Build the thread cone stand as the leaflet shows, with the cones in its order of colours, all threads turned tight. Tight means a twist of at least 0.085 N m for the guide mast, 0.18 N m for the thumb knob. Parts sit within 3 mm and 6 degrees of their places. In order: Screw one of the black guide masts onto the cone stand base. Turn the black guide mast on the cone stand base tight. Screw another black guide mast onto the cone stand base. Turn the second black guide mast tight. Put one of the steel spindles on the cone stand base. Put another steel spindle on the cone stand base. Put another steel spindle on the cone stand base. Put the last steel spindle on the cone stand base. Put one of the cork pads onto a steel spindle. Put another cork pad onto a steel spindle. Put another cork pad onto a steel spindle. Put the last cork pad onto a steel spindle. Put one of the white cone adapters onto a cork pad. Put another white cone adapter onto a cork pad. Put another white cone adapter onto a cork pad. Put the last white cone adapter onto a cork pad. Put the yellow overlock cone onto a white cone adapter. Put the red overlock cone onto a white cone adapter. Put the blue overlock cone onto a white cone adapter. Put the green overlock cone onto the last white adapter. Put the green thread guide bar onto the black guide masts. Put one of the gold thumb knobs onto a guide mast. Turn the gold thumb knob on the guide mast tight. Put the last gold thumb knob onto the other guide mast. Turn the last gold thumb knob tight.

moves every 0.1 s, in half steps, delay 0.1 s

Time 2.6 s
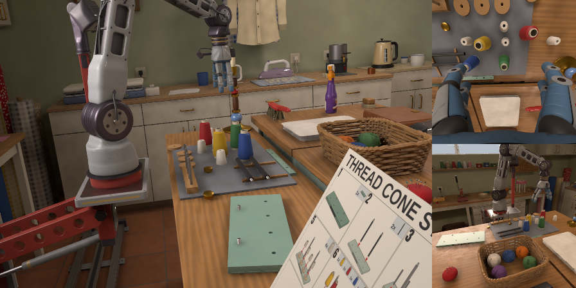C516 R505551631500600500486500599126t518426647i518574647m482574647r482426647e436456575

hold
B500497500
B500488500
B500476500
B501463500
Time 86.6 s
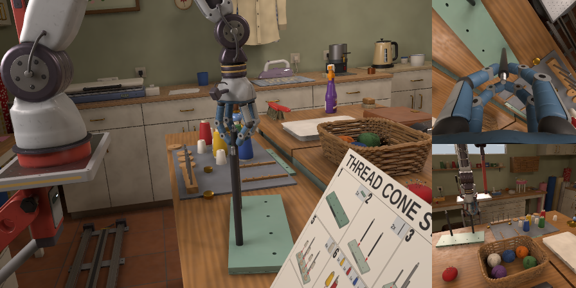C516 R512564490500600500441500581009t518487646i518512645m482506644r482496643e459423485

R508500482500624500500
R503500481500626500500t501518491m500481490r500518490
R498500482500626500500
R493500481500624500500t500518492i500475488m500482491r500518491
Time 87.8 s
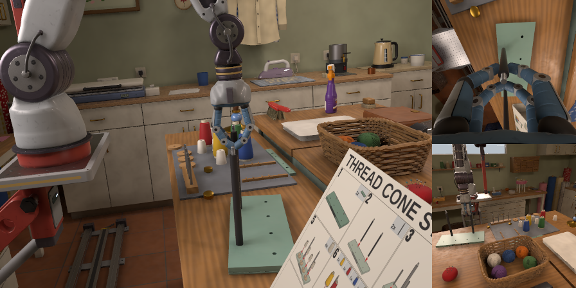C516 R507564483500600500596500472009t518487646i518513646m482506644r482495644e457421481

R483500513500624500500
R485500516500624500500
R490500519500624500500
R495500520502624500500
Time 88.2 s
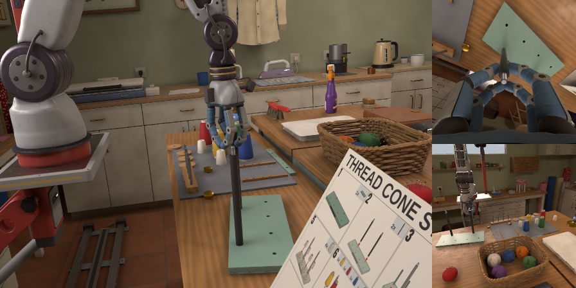C516 R504564486500600500531500405009t518488646i518513646m482506644r482496643e455421482

R497500521502624500500i499477489m500485492
R501500522500624500500
R507500521500624500500
R511500518500624500500
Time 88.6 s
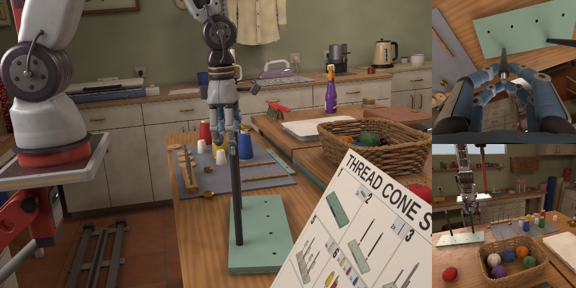C516 R504564490500600500448500414009t519487646i518513646m482506644r482496643e456421484

R512500516501620498500
R513500511500602500500
R510500508500578500500
R507500504500546500500
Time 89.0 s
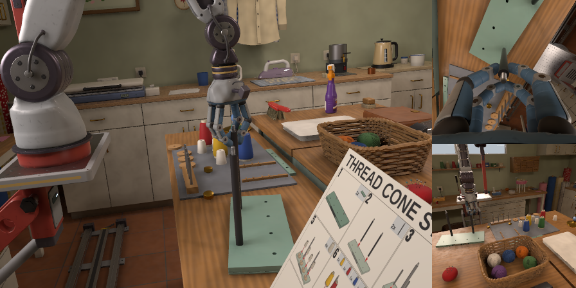C516 R506564492500600500409500459009t519487646i518513646m482506644r482496643e457422485

hold
hold
hold
R500500498500496500500t500508497i500488495m500492496r500508496
R498500499500492500500t500501500i500499500m500499500r500501500
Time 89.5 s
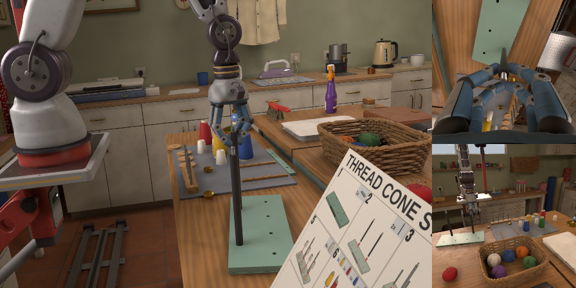C516 R507564492500600500406500466010t519487646i518513646m482506644r482495643e457422485

R498500499500490500500t500499500i500501500m500501500r500499500
R498500500500484500500
R495500497500466500500t500500499i500501499m500500499r500499499
R493500496500442500500t500499500i500501500m500501500
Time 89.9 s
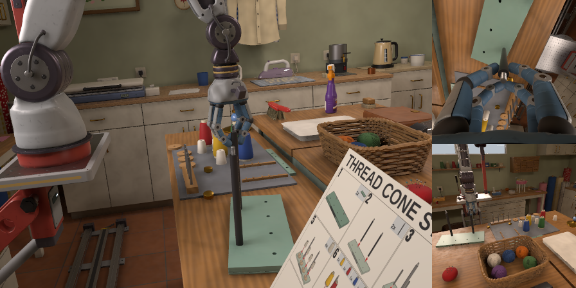C516 R506564492500600500409500458013t519485647i518515646m482508644r482494644e456421485

R489500490500412500500t500497500i500503500m500503500r500497500
R488500486500390500500i500503500
R489500482500378500500t500499500
R494500483500374500500i500501500m500504501r500495501
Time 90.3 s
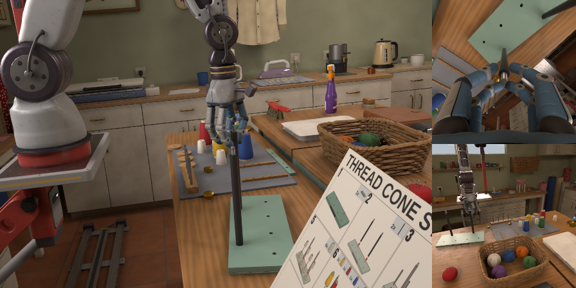C516 R504564489500600500452500412019t519483647i518518646m482510644r482491644e455421484

R498500482498374500500m500505502r500494502
R501500481498374500500m500505502r500493502
R506500482500374500500t500499500m500504501r500495502
R510500483500374500500m500503501
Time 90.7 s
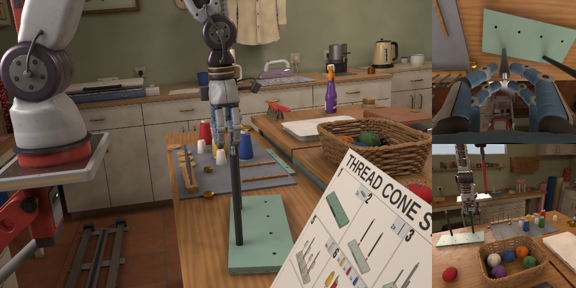C516 R504564486500600500537500407019t519483647i518518646m482515646r482485646e455421482

R515500484500374500500
R517500487500374500500
R519500493500374500500r500499500
R518500498498374500500
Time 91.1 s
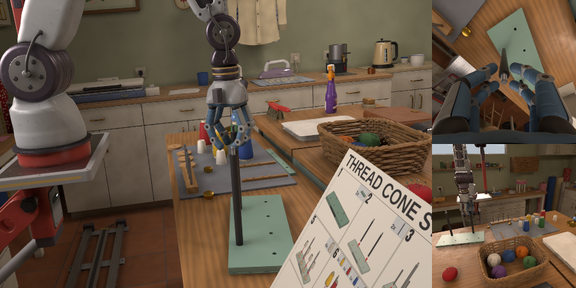C516 R507564483500600500595500468020t519482647i518518646m482517647r482483646e457421481

R519500501498374500500
R518500506500374500500
R517500510500374500500
R516500513500374500500
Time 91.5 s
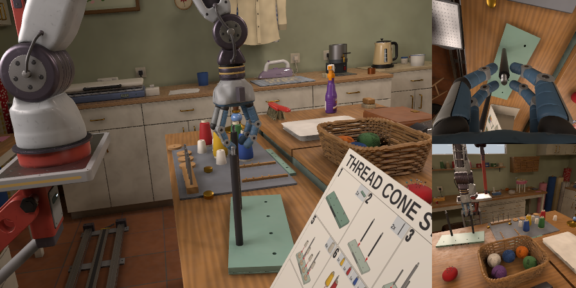C516 R511564484500600500579500561020t519482647i518518646m482517647r482482646e459423481

R512500516500374500500
R509500518500374500500
R503500520500374500500
R499500519500374500500
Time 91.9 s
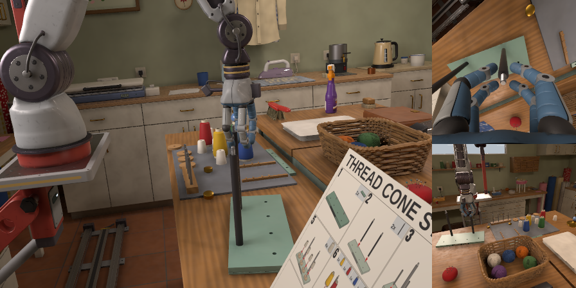C516 R513564487500600500515500599020t519482647i518518646m482517647r482482646e460423483

R494500518500374500500
R492500518500374500500
R487500516500374500500
R486500512500378498500
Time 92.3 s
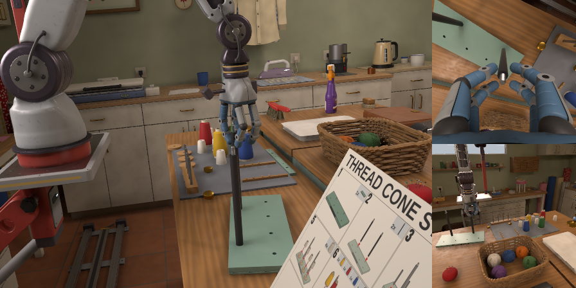C516 R512564491500600500434500575020t519482647i518518646m482517647r482482646e459423485

R485500508500396498500
R489500505500420500500
R492500502500454500500
R498500500500482500500
